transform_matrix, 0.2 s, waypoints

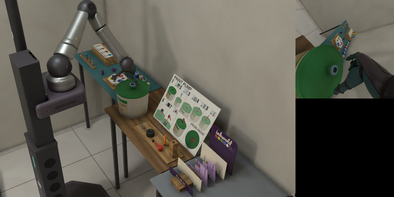R 543 119 230, 50 -6 -87, 10 99 -1, 69, tips 16 -10 124, 15 105 124, 6 44 74, -9 40 65, -21 39 59. Base. Camera -455 -1517 1439, 46 68 -58, 83 -56 0
matrix: -0.861 0.104 0.498 0.543 0.087 0.995 -0.058 0.119 -0.501 -0.006 -0.865 0.230; gripper: 0.069; thumb: 0.016 -0.010 0.124; index: 0.015 0.105 0.124; middle: 0.006 0.044 0.074; ring: -0.009 0.040 0.065; little: -0.021 0.039 0.059
base: 0.000 0.000 0.000

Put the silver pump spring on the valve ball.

gripper: 0.072; thumb: 0.015 -0.012 0.123; index: 0.015 0.106 0.124; middle: 0.006 0.044 0.073; ring: -0.009 0.040 0.066
